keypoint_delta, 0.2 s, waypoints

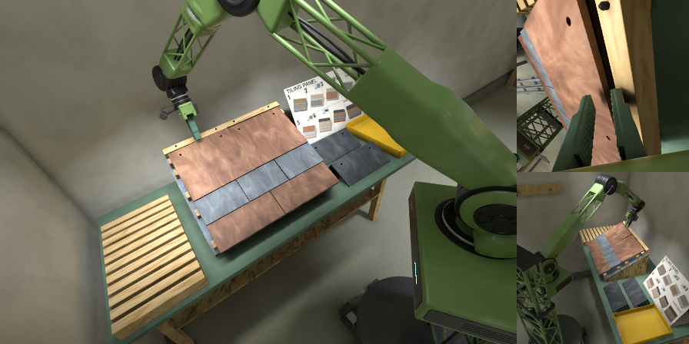R -306 490 790, 21 92 -34, -48 40 78, 21. Camera 712, -10 65 75, 99 15 0

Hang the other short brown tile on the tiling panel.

R505487491501501501496503508
